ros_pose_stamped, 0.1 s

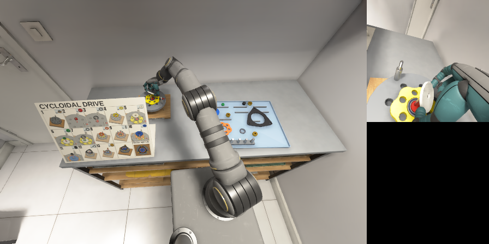R 587 268 112, -27 21 -94, 63 78 0, 25, tips 13 14 90, 13 65 91, 5 37 54. Base. Head -6 57. Camera 10 152 690, 55 -6 -83, -10 -99 0
pose: {position: {x: 0.5873, y: 0.2676, z: 0.1119}, orientation: {x: -0.327, y: -0.929, z: -0.057, w: 0.165}}
gripper: {position: 0.0246}
thumb: {thumb_x: 0.0133, thumb_y: 0.0137, thumb_z: 0.0905}
index: {index_x: 0.0133, index_y: 0.0648, index_z: 0.0912}
middle: {middle_x: 0.0053, middle_y: 0.0370, middle_z: 0.0544}
base: {forward: 0.0000, left: 0.0000, turn_left: 0.000}
head: {pan: -0.103, tilt: 0.987}

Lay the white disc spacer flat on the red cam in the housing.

pose: {position: {x: 0.5818, y: 0.2720, z: 0.1208}, orientation: {x: -0.327, y: -0.929, z: -0.057, w: 0.165}}
gripper: {position: 0.0100}
thumb: {thumb_x: 0.0131, thumb_y: 0.0192, thumb_z: 0.0896}
index: {index_x: 0.0140, index_y: 0.0594, index_z: 0.0900}
middle: {middle_x: 0.0053, middle_y: 0.0374, middle_z: 0.0535}
base: {forward: 0.0001, left: -0.0001, turn_left: 0.000}
